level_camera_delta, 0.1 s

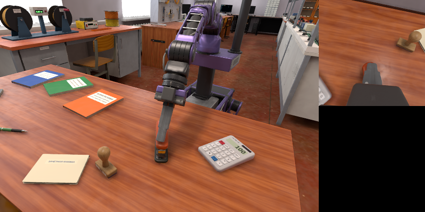R 17 325 399, -21 82 -54, -93 0 36, 0. Camera 399, 2 49 87, 100 -4 0

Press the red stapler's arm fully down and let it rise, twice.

R503491503503500499500
